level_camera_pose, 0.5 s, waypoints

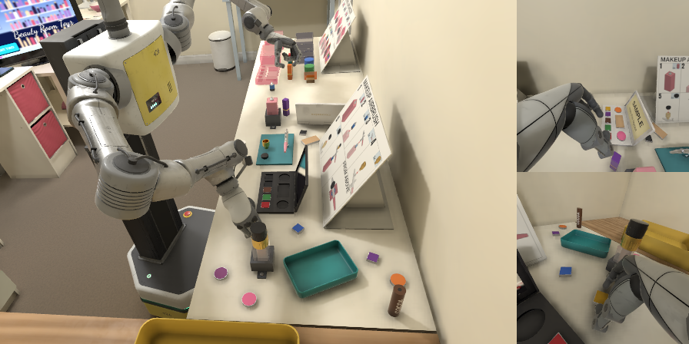R -69 769 670, 36 93 7, 22 -2 -97, 19, tips 16 26 122, 17 75 124, 7 47 80, -11 44 71. L 62 578 1341, 7 82 -57, -99 0 -12, 16, tips 16 -28 122, 18 -73 123, 7 -47 80, -11 -44 71. Base. Camera 778, -7 64 77, 99 10 0
R483692418536593507522498403019t500500500i500500500m500500500r500500500 L515645585507582443401500488016t500500500i500500500m500500500r500500500 B500500500

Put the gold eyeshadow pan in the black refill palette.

R483692418537593507522498403011t501505500i501495500m500500499 L515645585506582443401500488016t500501500i500501500r500500499
